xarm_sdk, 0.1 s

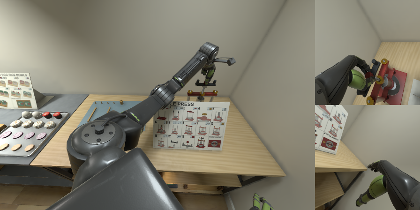R 368 -134 72, 58 0 -81, 81 -2 58, 96, tips 15 -12 123, 21 106 124, 4 106 125, -13 107 122, -28 104 102. L 681 330 307, 1 0 -100, -98 -22 -1, 13, tips 21 -33 124, 23 -61 125, 6 -61 125, -10 -43 56, -22 -42 51. Base. Head 51 43. Camera 75 66 646, 46 57 -68, 78 -63 0
right.set_servo_cartesian([367.6, -134.2, 71.5, 144.3, -0.4, 89.2])
right.set_gripper_position(850)
right.move_thumb(14.9, -12.1, 123.0)
right.move_index(21.1, 105.7, 124.2)
right.move_middle(3.9, 106.4, 125.3)
right.move_ring(-12.5, 106.7, 121.6)
right.move_little(-28.1, 104.4, 102.2)
left.set_servo_cartesian([680.7, 329.5, 306.9, -179.6, 0.1, -77.3])
left.set_gripper_position(119)
left.move_thumb(21.3, -32.6, 123.6)
left.move_index(22.8, -61.0, 124.7)
left.move_middle(5.9, -61.1, 124.6)
left.move_ring(-10.1, -43.2, 55.8)
left.move_little(-21.8, -41.8, 51.0)
base.move(0.0, 0.0, 0.0)
head.move(51.3, 42.5)

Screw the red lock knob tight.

right.set_servo_cartesian([367.7, -134.4, 71.5, 144.3, -0.5, 89.2])
right.move_thumb(14.9, -12.0, 123.1)
right.move_index(21.1, 105.6, 124.3)
right.move_ring(-12.6, 106.7, 121.6)
left.set_servo_cartesian([680.9, 329.7, 307.5, -179.7, 0.0, -77.6])
left.set_gripper_position(3)
left.move_thumb(20.4, -33.5, 123.1)
left.move_index(22.9, -61.0, 124.2)
left.move_middle(5.9, -60.6, 124.1)
left.move_ring(-10.2, -42.1, 55.8)
left.move_little(-21.2, -41.3, 50.8)
base.move(0.0, 0.1, 0.0)
head.move(51.1, 42.4)
